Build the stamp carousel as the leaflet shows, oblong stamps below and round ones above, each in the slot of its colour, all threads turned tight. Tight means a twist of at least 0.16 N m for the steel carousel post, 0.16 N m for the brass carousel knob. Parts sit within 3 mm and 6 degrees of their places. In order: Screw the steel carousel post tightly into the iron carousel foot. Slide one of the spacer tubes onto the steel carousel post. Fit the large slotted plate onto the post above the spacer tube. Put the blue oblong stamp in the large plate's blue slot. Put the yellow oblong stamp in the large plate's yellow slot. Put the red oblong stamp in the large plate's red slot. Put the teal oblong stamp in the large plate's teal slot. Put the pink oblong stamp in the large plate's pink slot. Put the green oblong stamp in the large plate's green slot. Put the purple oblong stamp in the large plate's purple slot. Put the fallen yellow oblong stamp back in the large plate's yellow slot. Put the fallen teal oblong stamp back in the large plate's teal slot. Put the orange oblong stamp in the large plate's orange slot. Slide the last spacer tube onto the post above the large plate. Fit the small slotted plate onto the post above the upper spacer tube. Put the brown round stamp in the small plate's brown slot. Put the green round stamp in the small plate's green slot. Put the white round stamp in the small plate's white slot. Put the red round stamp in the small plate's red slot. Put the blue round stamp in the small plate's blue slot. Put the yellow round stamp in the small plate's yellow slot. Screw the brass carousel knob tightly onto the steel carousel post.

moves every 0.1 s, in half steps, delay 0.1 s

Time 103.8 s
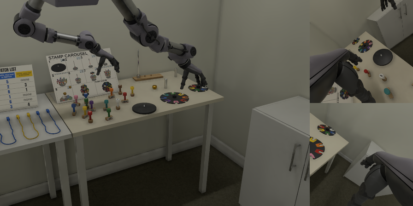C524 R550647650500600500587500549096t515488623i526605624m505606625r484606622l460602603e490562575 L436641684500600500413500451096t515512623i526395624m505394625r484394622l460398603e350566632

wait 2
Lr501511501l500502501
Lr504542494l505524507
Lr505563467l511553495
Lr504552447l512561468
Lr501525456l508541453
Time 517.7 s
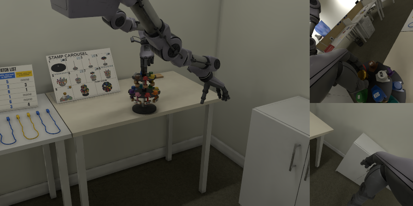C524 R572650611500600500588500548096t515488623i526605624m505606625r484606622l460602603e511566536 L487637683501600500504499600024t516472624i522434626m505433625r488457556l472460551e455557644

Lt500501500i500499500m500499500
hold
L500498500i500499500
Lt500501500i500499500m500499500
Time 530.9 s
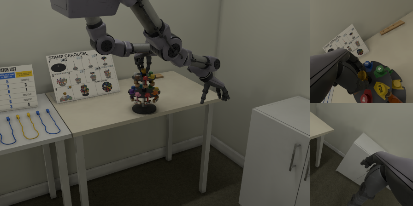C524 R571650611500600500588500548096t515488623i526605624m505606625r484606622l460602603e511566536 L488637683500600500557500418025t516474624i522435626m505434625r488458557l473461552e443582610

L500500500500610500500r500499499l500499499
L499500498500610500500
L499500498501610497500
L498500501501610497500
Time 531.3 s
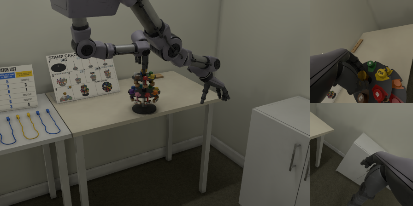C524 R571650611500600500588500548096t515488623i526605624m505606625r484606622l460602603e511566536 L488637683499600500480500402025t516474624i522435626m505434625r488457556l472460551e422585607

L498500501499608498500
L498500501499610498500
L498500501499608498500
L497500502497608499500
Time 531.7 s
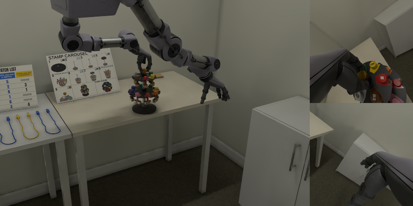C524 R571650611500600500588500548096t515488623i526605624m505606625r484606622l460602603e511566536 L488637683499600501416500446025t516474624i522435626m505435625r488457556l472460550e405580618

L497500502497610499500
L497500502497608499500
L497498502497604499500
L499498503497588499500
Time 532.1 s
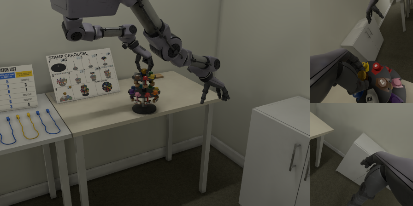C524 R571650611500600500588500548096t515488623i526605624m505606625r484606622l460602603e511566536 L487637683499600501403499523024t516474624i522435626m505434625r488457556l472460550e406572634

L499498503497564499500
L499498503497534499500
hold
L501498502498502501500
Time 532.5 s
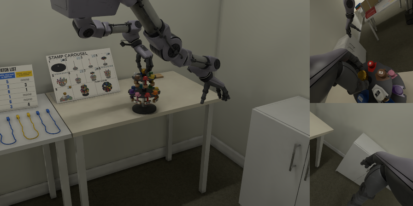C524 R571650611500600500588500548096t515488623i526605624m505606625r484606622l460602603e511566536 L487637683501600501418500558024t516474624i522435626m505434625r488457556l472460550e418569640

hold
hold
Lt499485496i499509497m500507497r500500501l500500501
Lt500473491i499515495m500513494
